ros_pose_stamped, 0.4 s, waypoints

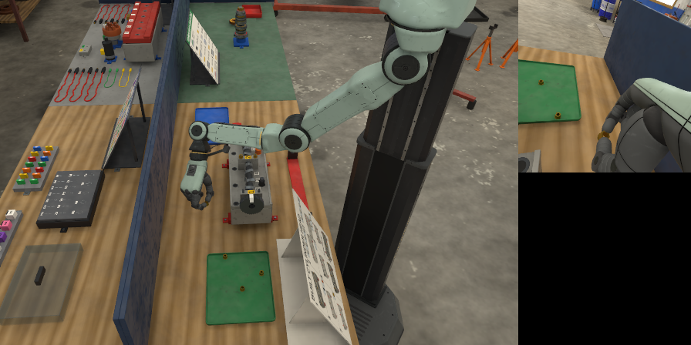R 376 -479 140, -3 28 -96, 99 11 0, 1, tips 22 40 128, 24 68 130, 8 54 76, -14 51 67. Base. Camera 1145 248 1247, -62 -41 -67, -56 83 2
pose: {position: {x: 0.3764, y: -0.4787, z: 0.1401}, orientation: {x: -0.662, y: -0.736, z: -0.096, w: 0.106}}
gripper: {position: 0.0013}
thumb: {thumb_x: 0.0219, thumb_y: 0.0405, thumb_z: 0.1285}
index: {index_x: 0.0244, index_y: 0.0681, index_z: 0.1305}
middle: {middle_x: 0.0078, middle_y: 0.0536, middle_z: 0.0761}
ring: {ring_x: -0.0136, ring_y: 0.0513, ring_z: 0.0670}
base: {forward: 0.0000, left: 0.0000, turn_left: 0.000}

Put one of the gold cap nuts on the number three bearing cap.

pose: {position: {x: 0.3072, y: -0.5519, z: 0.1700}, orientation: {x: -0.806, y: -0.575, z: -0.116, w: 0.080}}
gripper: {position: 0.0002}
thumb: {thumb_x: 0.0233, thumb_y: 0.0476, thumb_z: 0.1256}
index: {index_x: 0.0256, index_y: 0.0608, index_z: 0.1266}
middle: {middle_x: 0.0078, middle_y: 0.0532, middle_z: 0.0766}
ring: {ring_x: -0.0136, ring_y: 0.0514, ring_z: 0.0669}
